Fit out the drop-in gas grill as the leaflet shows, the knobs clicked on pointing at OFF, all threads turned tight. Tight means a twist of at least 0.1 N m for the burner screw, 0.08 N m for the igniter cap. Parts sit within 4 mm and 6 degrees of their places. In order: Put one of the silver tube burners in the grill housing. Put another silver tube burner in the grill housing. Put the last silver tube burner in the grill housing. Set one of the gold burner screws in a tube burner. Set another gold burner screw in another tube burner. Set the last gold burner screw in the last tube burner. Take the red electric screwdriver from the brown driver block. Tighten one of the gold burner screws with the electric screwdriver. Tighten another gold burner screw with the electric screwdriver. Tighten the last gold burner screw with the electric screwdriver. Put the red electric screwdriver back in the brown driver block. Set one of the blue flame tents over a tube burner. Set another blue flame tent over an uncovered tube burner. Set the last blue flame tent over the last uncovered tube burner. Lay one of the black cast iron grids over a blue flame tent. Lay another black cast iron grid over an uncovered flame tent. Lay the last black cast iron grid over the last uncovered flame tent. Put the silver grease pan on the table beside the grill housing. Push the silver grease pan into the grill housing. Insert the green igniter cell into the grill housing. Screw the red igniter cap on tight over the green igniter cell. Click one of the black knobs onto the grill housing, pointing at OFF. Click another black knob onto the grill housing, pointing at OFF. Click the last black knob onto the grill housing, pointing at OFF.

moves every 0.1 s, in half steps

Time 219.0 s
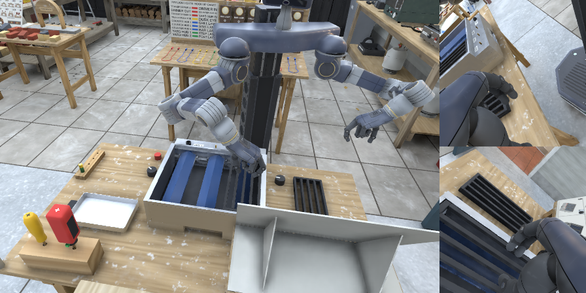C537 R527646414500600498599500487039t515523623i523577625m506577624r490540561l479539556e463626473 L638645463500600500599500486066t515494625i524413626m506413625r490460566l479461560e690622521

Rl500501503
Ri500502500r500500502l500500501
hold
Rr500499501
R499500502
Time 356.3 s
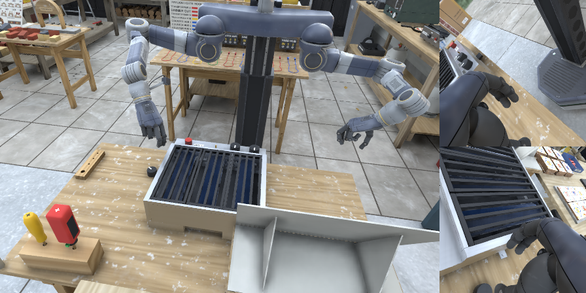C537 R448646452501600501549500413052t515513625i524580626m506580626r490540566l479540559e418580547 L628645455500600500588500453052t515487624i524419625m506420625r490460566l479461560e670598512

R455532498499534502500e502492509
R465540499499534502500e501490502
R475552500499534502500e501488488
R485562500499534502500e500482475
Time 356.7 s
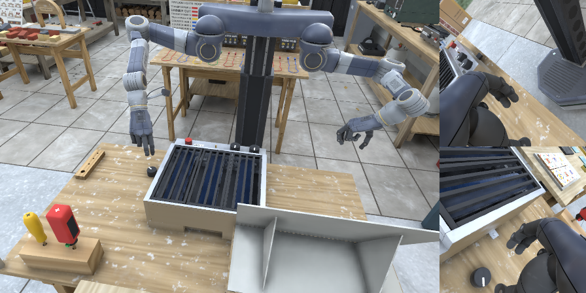C537 R441656451500600501524501403052t515513625i524580626m506580626r490540566l479540559e419578548 L628645455500600500588500453052t515487624i524419625m506420625r490460566l479461560e670598512

R494566500499532502500e501472463
R499566502498530501500e501486459
R501544502498520499500
R501516502
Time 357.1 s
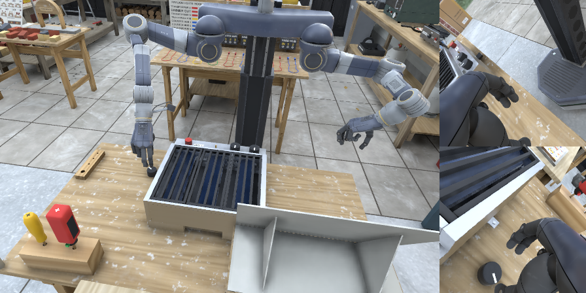C537 R441668451501600500506500400052t515513625i524580626m506580626r490540566l479540559e419576541 L628645455500600500588500453052t515487624i524419625m506420625r490460566l479461560e670598512

hold
R499498502
R499500502
R500528500
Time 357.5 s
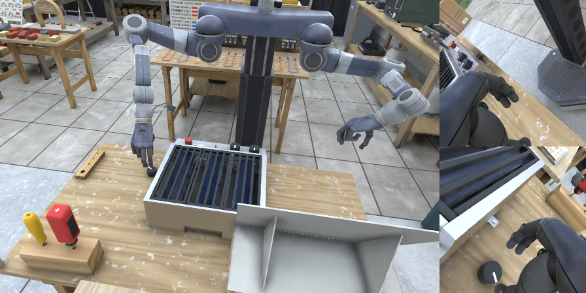C537 R440669451500600500506500400052t515513625i524580626m506580626r490540566l479540559e419576541 L629645455500600500588500453052t515487624i524419625m506420625r490460566l479461560e670598512

R499564502
R499570502e494556490
R499554502e496546491
R499530502e499530498
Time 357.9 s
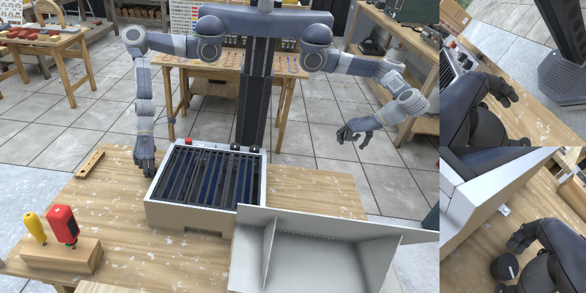C537 R441682451501600500506500400052t515513625i524580626m506580626r490540566l479540559e418587539 L628645455500600500588500453052t515487624i524419625m506420625r490460566l479461560e670598512

R501510502e499514498
Re501502498
hold
hold
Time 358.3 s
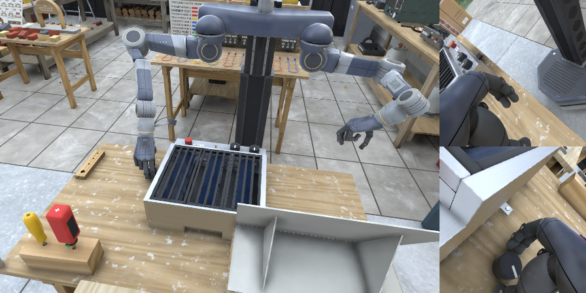C537 R441683451500600500506500400052t515513625i524580626m506580626r490540566l479540559e417589539 L629645455500600500588500453052t515487624i524419625m506420625r490460566l479461560e670598512

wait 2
Rt500505500i500495500m500495500
hold
Rt500505500i500495500m500495500
Rt500504500i500494500m500494500
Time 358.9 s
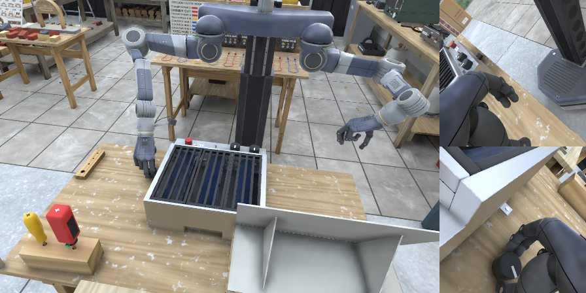C537 R441683451500600500506500400043t515518625i524576626m506576626r490540566l479540559e417588539 L628645455500600500588500453052t515487624i524419625m506420625r490460566l479461560e670598512

Rt500504500i500494500m500495500
Rt500504500i500494500m500494500
Rt500505500i500494500m500494500
Rt500501500i499498500m500499500
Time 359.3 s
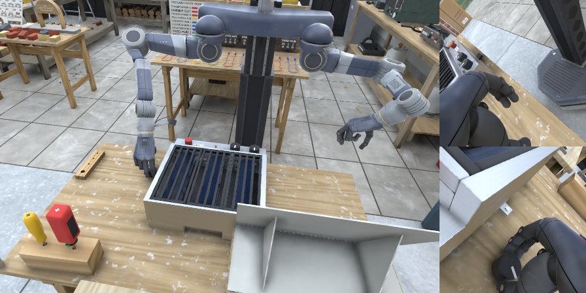C537 R441683451500600500506500400036t515520625i524570626m506570626r490540566l479540559e417588539 L628645455500600500588500453052t515487624i524419625m506420625r490460566l479461560e670598512

Rt501513497i499494498m500495497r500500499l500500499
Rt502528492i498487496m500489495r500500497l500500498
Rt504539485i498481493m500482492l501500497
Rr500500497
